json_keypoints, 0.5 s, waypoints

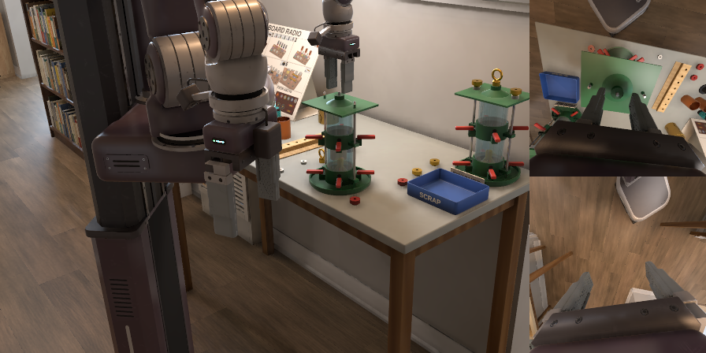R 190 -394 332, 0 0 -100, 34 94 0, 94. L 260 372 262, 1 1 -100, -71 70 0, 44. Base. Camera 345 -1055 686, -18 89 -42, 98 17 -6
{"right": {"points": [189.8, -394.4, 451.8, 170.6, -447.6, 331.6, 209.8, -340.5, 332.0]}, "left": {"points": [259.1, 371.4, 381.6, 237.1, 394.6, 261.6, 282.6, 349.7, 261.6]}, "base": [0.0, 0.0, 0.000]}

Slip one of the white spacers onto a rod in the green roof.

{"right": {"points": [189.3, -395.1, 451.6, 170.1, -448.3, 331.4, 209.3, -341.3, 331.8]}, "left": {"points": [201.8, 403.9, 396.0, 183.9, 424.0, 276.1, 220.3, 385.6, 275.9]}, "base": [0.0, -0.1, 0.000]}
